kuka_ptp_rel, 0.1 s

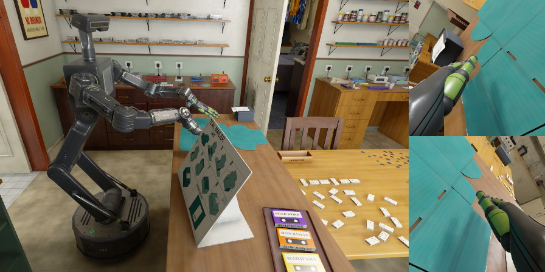R joints 70 44 -83 84 36 -60 53, 628 -287 901, 8 -19 -98, 99 -5 9, 28, tips 56 104 74, 26 141 100, 4 153 102, -18 145 97, -40 120 89. L joints 55 18 -55 74 18 -72 38, 648 129 896, 9 17 -98, -100 6 -8, 28, tips 56 -104 74, 26 -141 100, 4 -153 102, -17 -144 98, -39 -121 88. Torso joints 456. Base. Camera 503 -1401 1538, 9 89 -44, 100 -9 3

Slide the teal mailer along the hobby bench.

R: PTP_REL {A1 -0.65, A2 -0.19, A3 -0.06, A4 -0.51, A5 -0.55, A6 0.64, A7 0.27}
L: PTP_REL {A1 -0.49, A2 -0.10, A3 -0.13, A4 -0.49, A5 -0.39, A6 0.75, A7 0.17}
L: GRIP(28.4)
